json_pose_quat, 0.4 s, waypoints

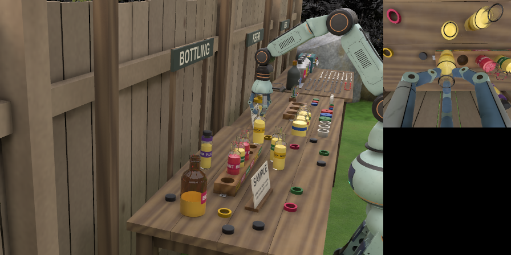R 504 -100 217, 0 0 -100, 50 86 0, 24, tips 0 -21 146, 17 10 146, -17 9 146. Base. Camera 153 1870 743, 31 -90 -30, -94 -34 4
{"arm": {"position": [0.504, -0.100, 0.217], "rotation": [0.002, -0.260, -0.965, 0.001], "gripper": 0.024, "thumb": [0.000, -0.021, 0.146], "index": [0.017, 0.010, 0.146], "middle": [-0.017, 0.009, 0.146]}, "base": [0.000, 0.000, 0.000]}

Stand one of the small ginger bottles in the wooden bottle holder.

{"arm": {"position": [0.539, -0.037, 0.211], "rotation": [0.000, -0.260, -0.966, 0.001], "gripper": 0.010, "thumb": [0.000, -0.001, 0.135], "index": [-0.006, -0.008, 0.130], "middle": [0.005, -0.006, 0.131]}}
